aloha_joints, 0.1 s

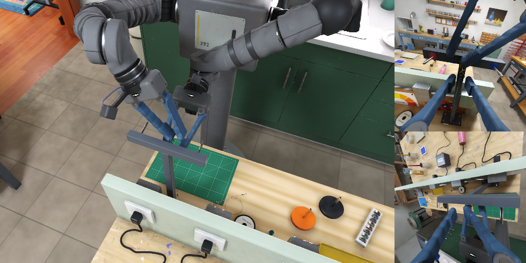R joints 109 13 -78 54 -99 107 18, 635 24 403, 6 52 -85, -6 -85 -52, 17. L joints 132 13 -125 118 -164 84 97, 627 14 331, 95 -5 -30, -6 -100 -1, 24. Camera 1018 183 957, -58 -16 -80, -29 96 2
[2.305, 0.234, -2.185, 2.061, -2.865, 1.462, 1.695, 0.19, 1.898, 0.230, -1.354, 0.950, -1.733, 1.875, 0.320, 0.14]

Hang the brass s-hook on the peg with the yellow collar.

[2.324, 0.232, -2.186, 2.100, -2.866, 1.487, 1.710, 0.19, 1.895, 0.231, -1.354, 0.954, -1.733, 1.873, 0.322, 0.15]
